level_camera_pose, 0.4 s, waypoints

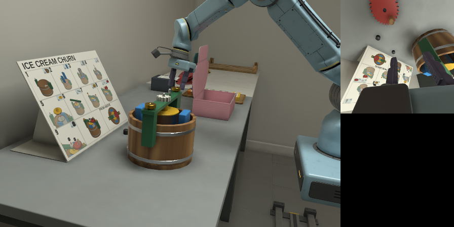R 22 225 1154, -19 97 -16, 64 0 -77, 51. Base. Camera 407, 2 28 96, 100 -7 0
R506556538481597484564500423051 B500500500

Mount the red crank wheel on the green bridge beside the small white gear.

R507584545485598485569500428051
